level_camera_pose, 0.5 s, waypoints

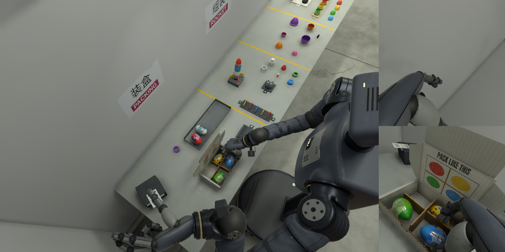R 114 1159 398, -12 94 -32, -95 -1 32, 45, tips 15 17 124, 24 77 125, 7 77 125, -10 42 57, -22 41 51. L -173 544 57, -86 2 51, 50 22 83, 96, tips 15 12 123, 23 -106 124, 6 -106 125, -10 -40 66, -22 -39 60. Camera 2030, -8 89 46, 100 9 0
R529790350488594468405499532045t500500500i500500500m500500500r500500500l500500500 L457636264414502551550522583096t500500500i500500500m500500500r500500500l500500500

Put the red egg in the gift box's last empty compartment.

R537776361492595469402499522045r500499507l501499505 L457636264414502551550522584096i499500500
